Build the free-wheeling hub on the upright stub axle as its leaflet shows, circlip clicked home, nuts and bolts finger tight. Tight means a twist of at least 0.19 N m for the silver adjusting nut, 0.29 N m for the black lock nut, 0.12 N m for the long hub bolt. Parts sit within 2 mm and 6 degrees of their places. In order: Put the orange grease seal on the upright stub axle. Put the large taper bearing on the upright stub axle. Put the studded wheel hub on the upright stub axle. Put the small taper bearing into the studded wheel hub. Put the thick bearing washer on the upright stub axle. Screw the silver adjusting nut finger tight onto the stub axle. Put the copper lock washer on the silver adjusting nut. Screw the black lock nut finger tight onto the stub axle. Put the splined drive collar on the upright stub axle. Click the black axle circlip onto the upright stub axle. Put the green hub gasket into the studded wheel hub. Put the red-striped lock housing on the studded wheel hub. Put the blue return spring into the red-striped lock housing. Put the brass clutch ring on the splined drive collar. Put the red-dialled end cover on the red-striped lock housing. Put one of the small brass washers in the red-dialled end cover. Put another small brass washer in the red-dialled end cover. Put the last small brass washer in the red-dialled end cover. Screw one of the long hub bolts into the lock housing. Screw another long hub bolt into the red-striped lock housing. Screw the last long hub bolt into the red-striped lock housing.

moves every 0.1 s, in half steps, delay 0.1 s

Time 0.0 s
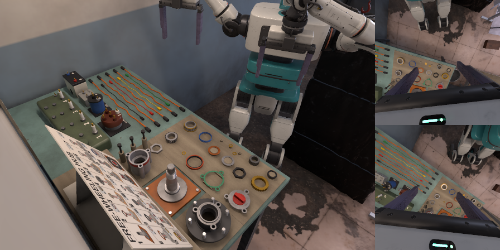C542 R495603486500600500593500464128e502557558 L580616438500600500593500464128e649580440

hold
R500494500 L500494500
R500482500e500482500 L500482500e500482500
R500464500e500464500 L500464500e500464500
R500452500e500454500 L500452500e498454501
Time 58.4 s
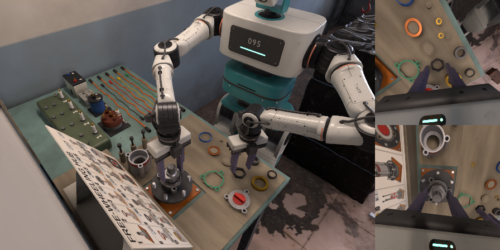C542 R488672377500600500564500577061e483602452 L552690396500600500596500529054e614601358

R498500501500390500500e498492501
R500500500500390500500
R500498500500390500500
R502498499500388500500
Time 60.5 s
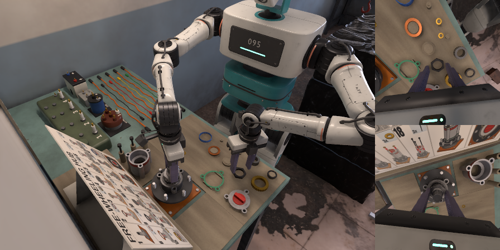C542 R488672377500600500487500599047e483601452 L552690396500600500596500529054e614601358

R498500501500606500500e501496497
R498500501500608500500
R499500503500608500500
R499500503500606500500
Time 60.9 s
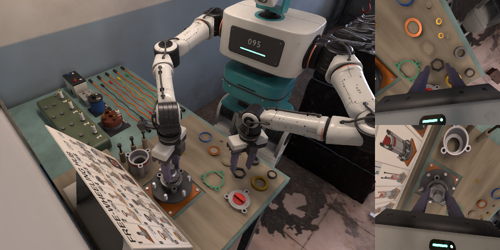C542 R488672377500600500562500578047e483601452 L552690396500600500596500529054e614601358

R499500503500606500500
R499500503500608500500e499500503
R499500503500608500500
R499500504500606500500
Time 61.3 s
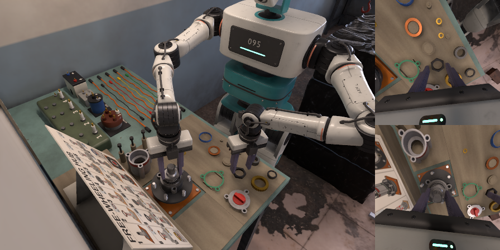C542 R488672377500600500600500509047e484602452 L552690396500600500596500529054e614601358

R501500504500606500500
R501500504500606500500e497500503
R501500504500608500500
R501500504500608500500
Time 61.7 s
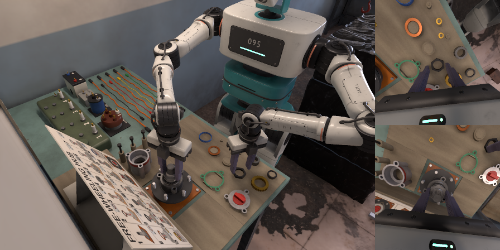C542 R488672377500600500576500435047e483602452 L552690396500600500596500529054e614601358

R503500503500606500500e498498501
R503500503500606500500
R503500503500606500500
R503500501500606500500
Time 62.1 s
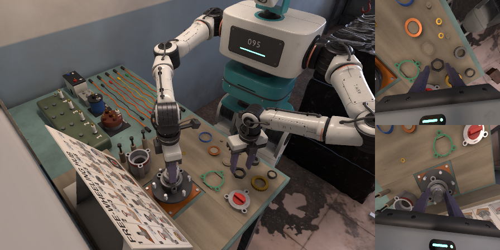C542 R487672377500600500515500401047e483602452 L552690396500600500596500529054e614601358

R503500501500606500500
R503500501500606500500e500500500
R503500501500608500500
R503500501500608500500
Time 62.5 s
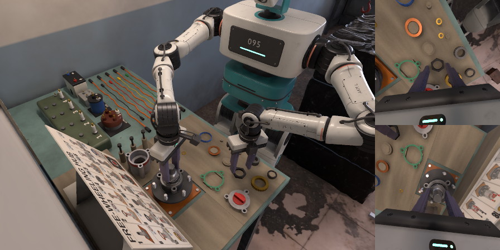C542 R488672377500600500432500427047e484603452 L552689396500600500596500529054e614601358

R502500499500600500514
R502500499500562500500e500496500
hold
hold
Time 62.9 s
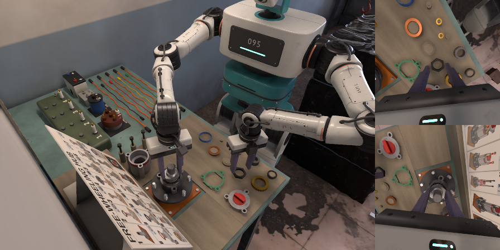C542 R488672377500600500406500467059e484603452 L552690396500600500596500529054e614601358

hold
hold
R500500500500492500500
R500500500500454500500
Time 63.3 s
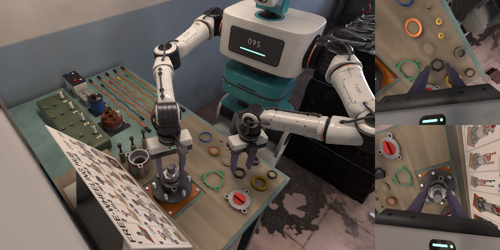C542 R488672377500600500407500464061e484603452 L552690396500600500596500529054e614601358

R500500500500414500500
R500500500500394500500
R500500500500390500500
R500500500500388500500e498492501
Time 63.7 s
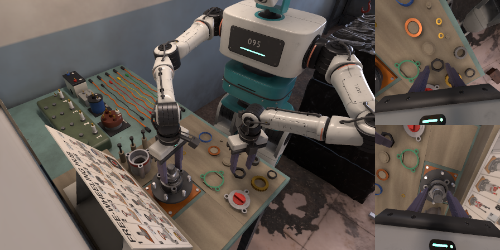C542 R488672377500600500454500411061e484603452 L552690396500600500596500529054e614601358

R500500500500390500500
R498500501500390500500
R500500500500390500500
R500500500500390500500
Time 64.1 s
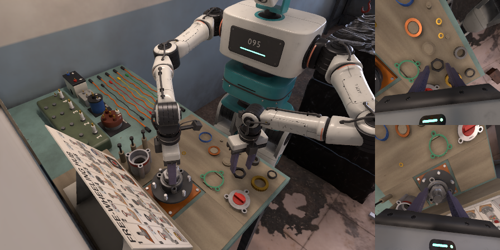C542 R488672377500600500535500406061e483603452 L552690396500600500596500529054e614601358

R500500500500390500500e501492496
R500500500500390500500
R500498500500390500500
R500500500500388500500
